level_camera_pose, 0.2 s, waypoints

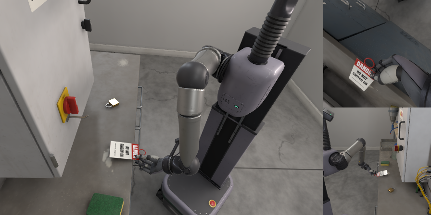R -16 666 423, -96 -10 28, -10 99 3, 0, tips 13 35 104, 20 44 104, 4 42 105, -9 34 51. Camera 1531, 8 68 73, 99 -11 0
R496666356404490528490599503000t500500500i500500500m500500500r500500500

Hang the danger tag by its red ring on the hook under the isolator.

R496659356404492527494599509000t502512495i499495498m501494497r500500498
